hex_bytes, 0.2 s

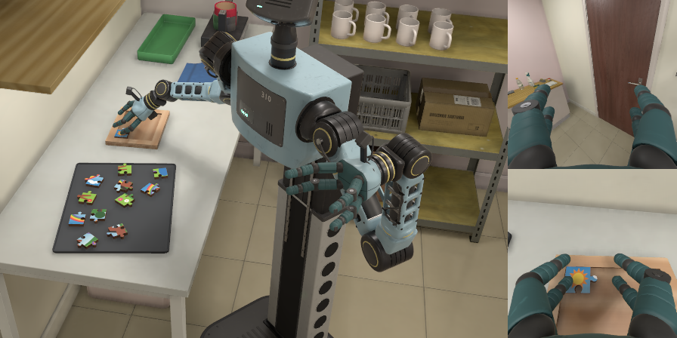R -411 1326 2000, -76 65 8, 7 -4 100, 59, tips 19 -38 131, 19 38 131, -19 38 131, -19 -38 131. L 137 753 913, -84 7 -53, -52 12 85, 112, tips 19 66 131, 19 -66 131, -19 -66 131, -19 66 131. Base. Camera 1381, 3 60 80, 100 -4 0

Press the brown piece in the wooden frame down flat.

7DE82383B7F48097EC777800800800800800800800800800800800800803805800800800800000800800800800800800800800800800800800800800800
